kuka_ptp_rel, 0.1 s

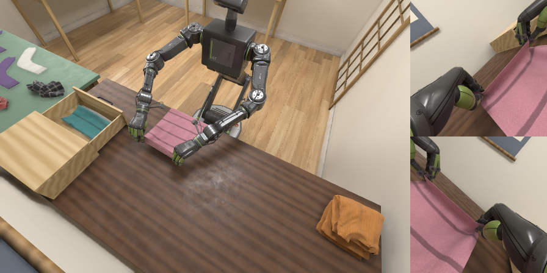R joints 72 25 -75 57 50 -20 25, 759 -119 69, 48 20 -85, 79 32 52, 0, tips 12 50 123, 23 51 126, 2 54 127, -12 47 121, -28 49 110. L joints 79 22 -89 48 91 -12 -6, 768 100 74, 46 -25 -85, -75 40 -53, 0, tips 14 -41 121, 21 -47 125, 4 -45 125, -13 -46 122, -27 -48 109. Torso joints 314. Base. Camera 1072 392 886, -51 -24 -83, -49 87 5

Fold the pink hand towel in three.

R: PTP_REL {A1 0.48, A2 -0.19, A3 -0.92, A4 -1.15, A5 2.31, A6 0.80, A7 -1.66}
L: PTP_REL {A1 -0.85, A2 -1.37, A3 2.43, A4 -2.30, A5 2.26, A6 -0.57, A7 -4.49}
